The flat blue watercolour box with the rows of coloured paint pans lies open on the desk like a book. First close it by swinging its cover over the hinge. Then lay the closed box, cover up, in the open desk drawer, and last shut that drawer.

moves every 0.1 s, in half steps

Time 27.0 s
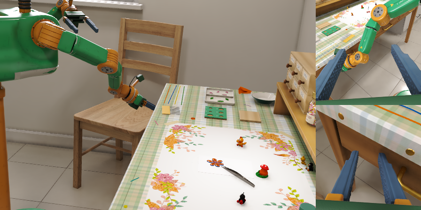C519 R513645655579551533539500408045e462582598 L435567662555531422419499442080e365581696

R431470491497498508540
R429464491495498511526
R433462492494500515500
R446468493494500513500e509468505 L500500496
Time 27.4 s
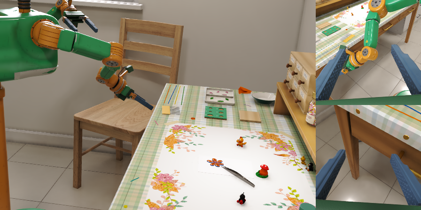C519 R499638654574559532539501408080e467575595 L434567663555531422419499442080e364581696

R464478496495500507500
R480490498498500504500
hold
hold
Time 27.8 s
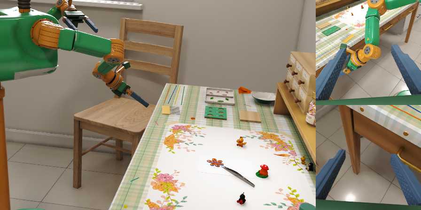C519 R496636654573561531539500408080e467572596 L434567663555531422419499442080e364581696

hold
hold
L498500498
hold
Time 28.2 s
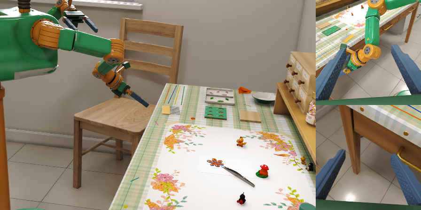C519 R495636654573561531539500408080e467572596 L434567663555531422419499442080e364581696

hold
hold
hold
hold
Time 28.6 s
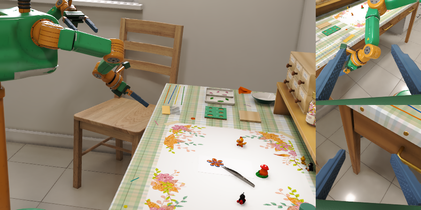C519 R495636654573561531539500408080e467572596 L434567663555531422419499442080e364581696

done
